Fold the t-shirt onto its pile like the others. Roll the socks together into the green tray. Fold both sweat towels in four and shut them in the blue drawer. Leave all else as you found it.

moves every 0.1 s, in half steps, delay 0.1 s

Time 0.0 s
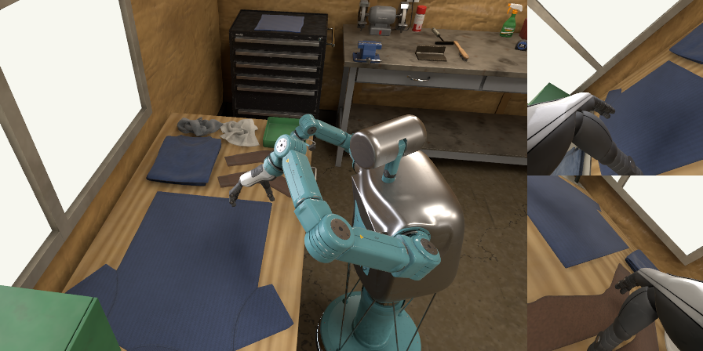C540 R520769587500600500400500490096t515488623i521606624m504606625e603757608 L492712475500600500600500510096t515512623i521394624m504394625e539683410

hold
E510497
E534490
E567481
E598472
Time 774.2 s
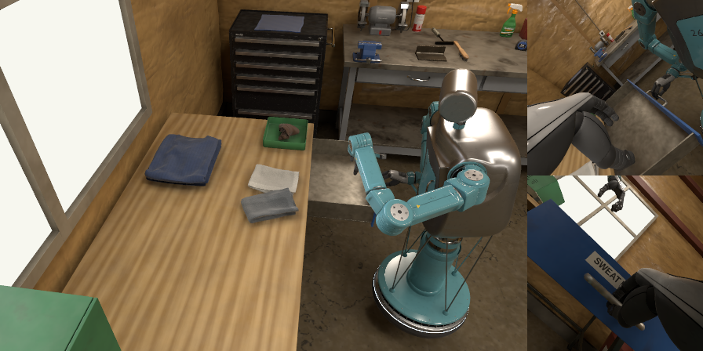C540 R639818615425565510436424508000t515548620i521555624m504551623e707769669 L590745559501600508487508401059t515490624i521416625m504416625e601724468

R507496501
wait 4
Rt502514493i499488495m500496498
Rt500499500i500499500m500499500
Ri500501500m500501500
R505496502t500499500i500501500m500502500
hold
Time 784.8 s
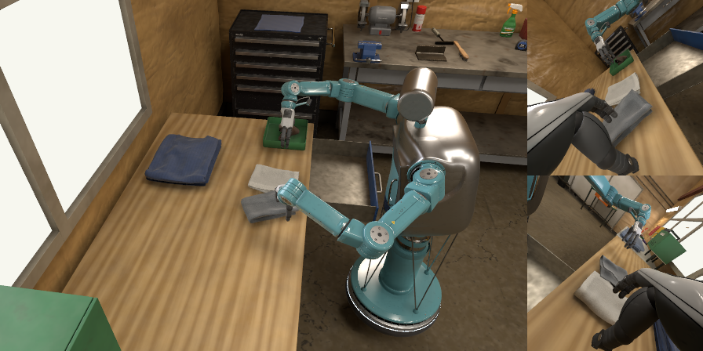C540 R527754615498600492477492403077t515501624i521593625m504593625e595720666 L519755510498600508523508403077t515499624i521407626m504407625e581728448

R467522440t500501500 L478520567t500498500i500501500
R461530427500498500500 L474528580t500495500i500502500m500502500
R461534425500498500500 L473534582t500490500i499506500m500504500
R464538433 L475536575t500499500i500499500m500501500
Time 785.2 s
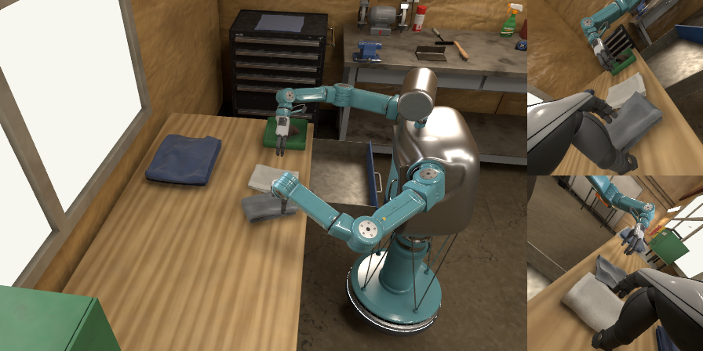C540 R520759603498600492479492403077t515501624i521593625m504593625e588722656 L514759523498600508523508403073t515496624i521409626m504409625e575730456

R469540441500498500500 L478538563t500503500i500500499m500501500
R477542453 L484540550i500499500
R483542464501498502500 L485540538
R487544473 L488544529e492510523
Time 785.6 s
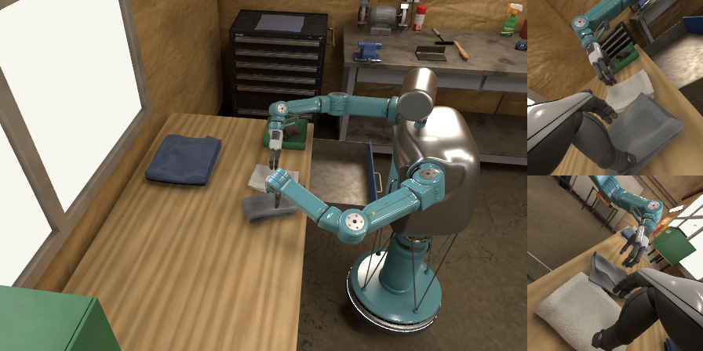C540 R514767591499600492480492402077t515501624i521593625m504593625e582725642 L510767536499600508523508403070t515495624i521410625m504411625e569734467

R489546479 L490548523e495512519
R491544484 L493544516
R495540489 L496540510
R498528494 L498528505
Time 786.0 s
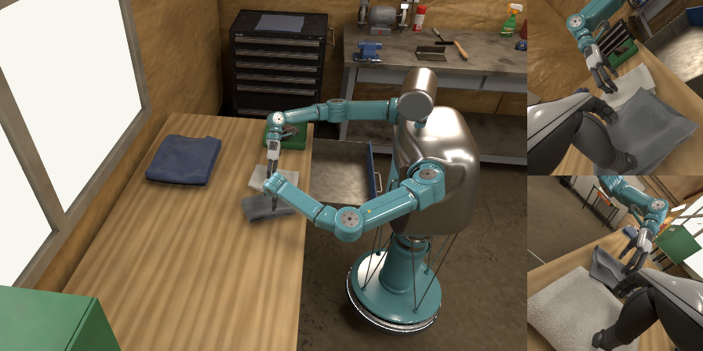C540 R511777586499600492481492402077t515501624i521593625m504593625e581729635 L508777541498600508523508403070t515496624i521410626m504411625e568737472

R499520498 L499518503
L500508500
R500502500
hold
